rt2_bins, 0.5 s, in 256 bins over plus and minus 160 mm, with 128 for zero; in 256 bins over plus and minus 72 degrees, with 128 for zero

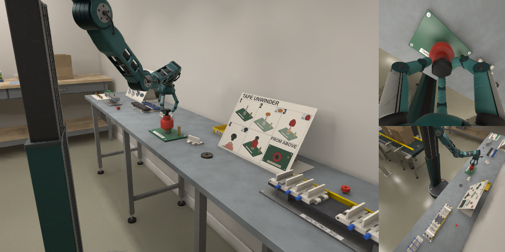R 433 375 147, 0 -1 -100, 36 -93 1, 48, tips 0 -33 153, 28 16 153, -28 16 153. Base. Camera 55 -1075 517, 32 90 -30, 94 -33 0

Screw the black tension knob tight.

0 128 128 128 129 128 213 171 128 128 128 128 128 128 128 128 128 128 128 128
